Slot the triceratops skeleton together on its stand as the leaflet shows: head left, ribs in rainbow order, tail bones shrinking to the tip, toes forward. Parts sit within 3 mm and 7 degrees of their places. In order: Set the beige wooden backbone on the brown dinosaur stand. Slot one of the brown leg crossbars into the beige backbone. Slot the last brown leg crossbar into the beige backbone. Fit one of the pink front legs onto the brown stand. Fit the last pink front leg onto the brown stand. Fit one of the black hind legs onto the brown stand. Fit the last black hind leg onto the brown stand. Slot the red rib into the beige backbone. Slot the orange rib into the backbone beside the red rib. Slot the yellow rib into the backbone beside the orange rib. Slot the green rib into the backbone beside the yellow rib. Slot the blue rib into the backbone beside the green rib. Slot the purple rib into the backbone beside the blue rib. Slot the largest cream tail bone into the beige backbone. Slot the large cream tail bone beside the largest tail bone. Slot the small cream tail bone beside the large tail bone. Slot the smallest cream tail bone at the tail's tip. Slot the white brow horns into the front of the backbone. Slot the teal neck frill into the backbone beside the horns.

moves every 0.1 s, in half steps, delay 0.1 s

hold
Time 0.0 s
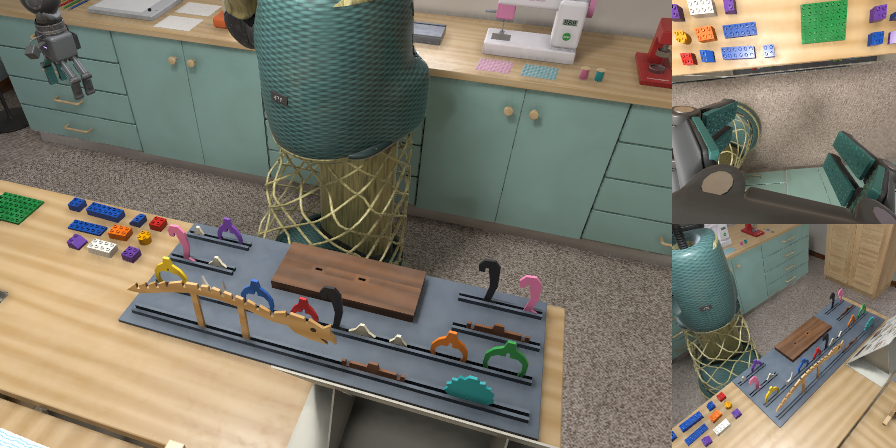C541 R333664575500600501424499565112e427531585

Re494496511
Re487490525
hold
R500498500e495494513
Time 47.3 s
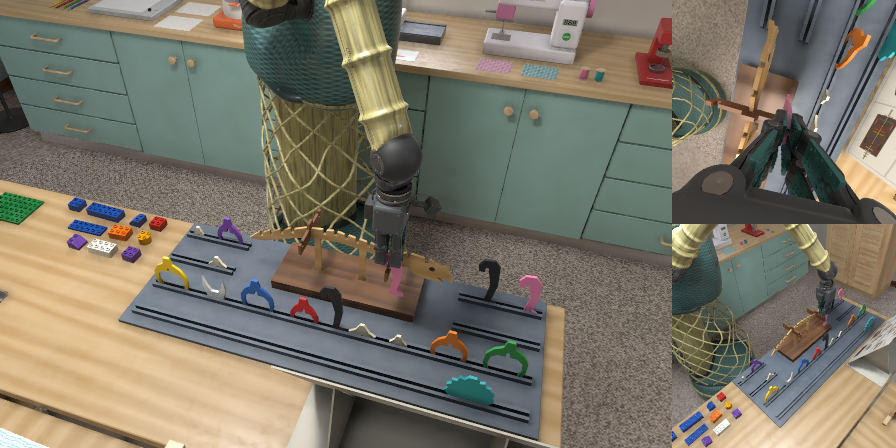C541 R525689448500600500470500405006e487534508

R502500501
hold
hold
hold
R499502502498498499500
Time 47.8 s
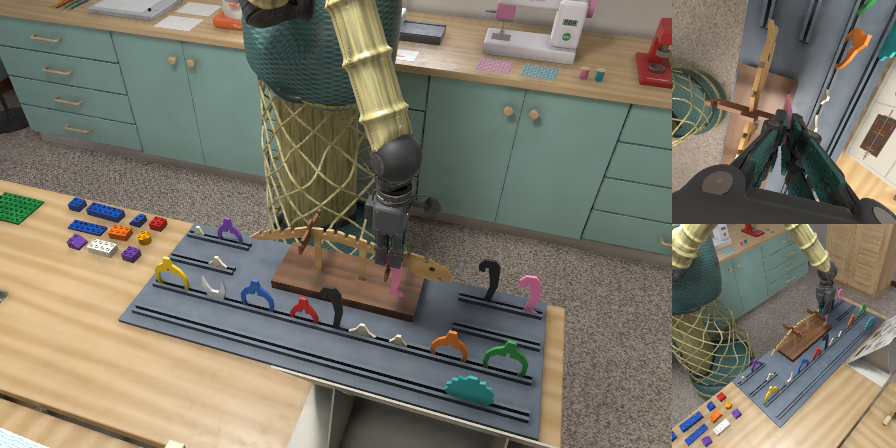C541 R525689448500600500470500405006e487534508

R497506501
R497508501
R500510500
R502510501
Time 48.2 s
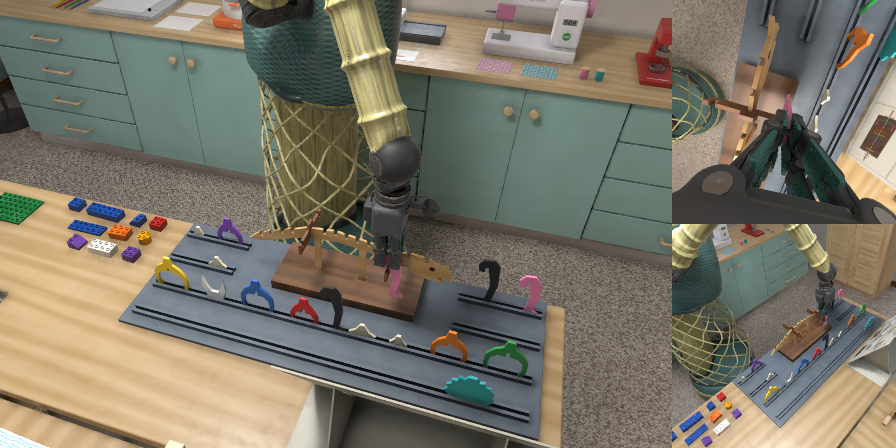C541 R525690448500600499471499404006e487534508

R502510501
R500510500
R500512500
R500510500
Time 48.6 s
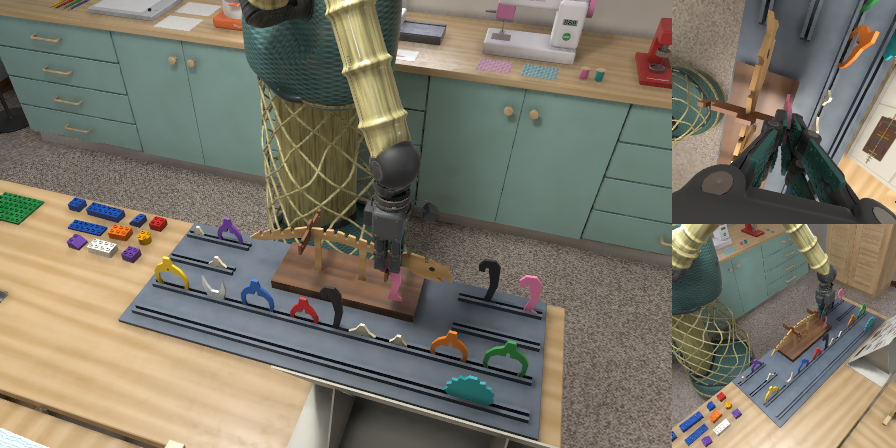C541 R525693448500600499471499404006e488536507

R500510500
R500510500
R501510503
R502510501
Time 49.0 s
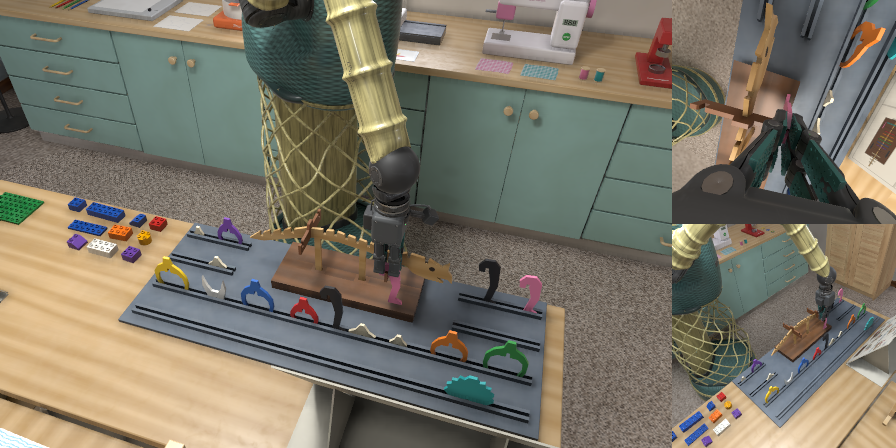C541 R525696448500600499471499404006e489538505

R502510501
R500508500
hold
hold
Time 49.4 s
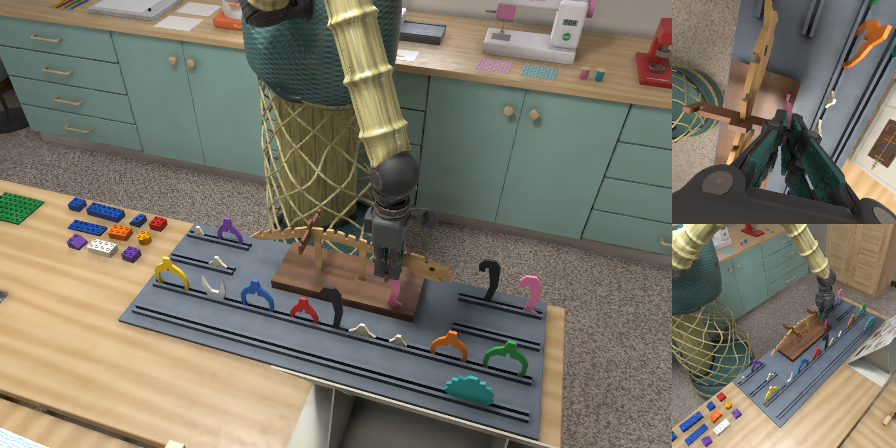C541 R525697448500600499471499404006e489539505

hold
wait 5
R500500500499500502510
R500500500499500502506
hold
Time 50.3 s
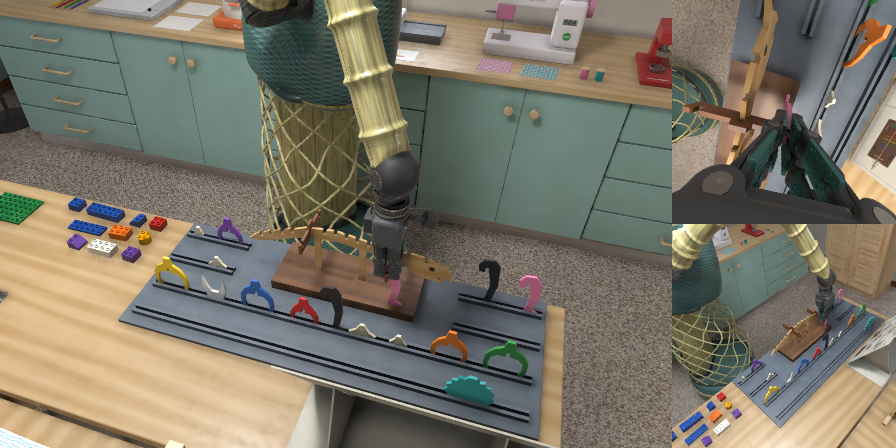C541 R525697448499600499471499404006e490539505

hold
hold
hold
hold
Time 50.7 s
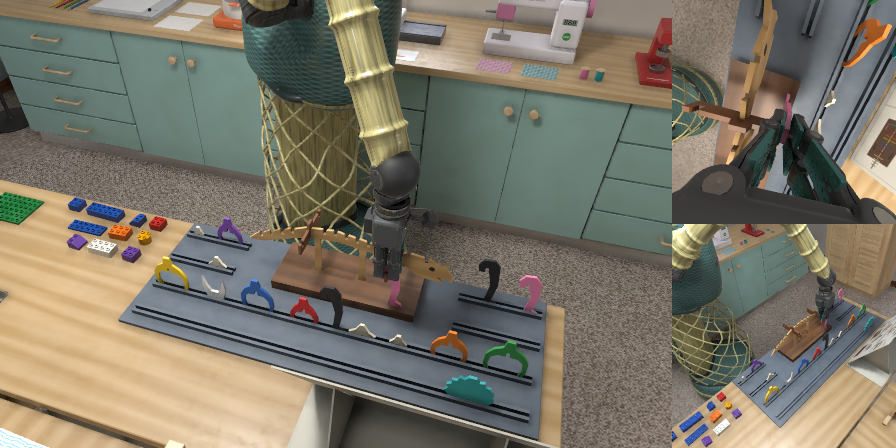C541 R525697448499600499471499404012e490539505

hold
R501494503
R501484503
R499466502
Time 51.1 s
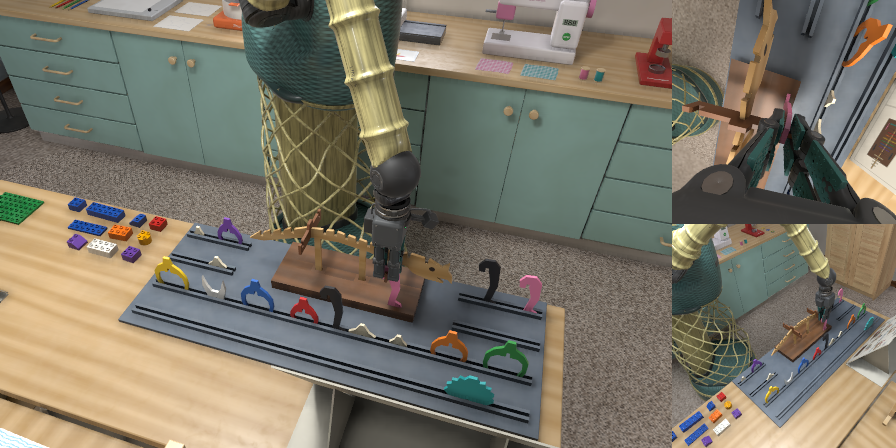C541 R525697448499600499471499404012e490538506

R499448502
R508440503
R523448501
R544462500
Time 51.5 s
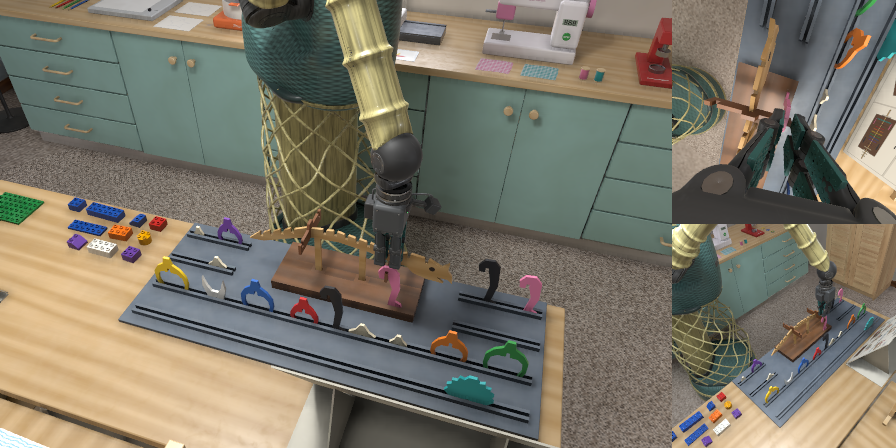C541 R525687448499600499471498404012e488533510

R573480497
R592492498
R602500499500502500500
R602504497501502498510
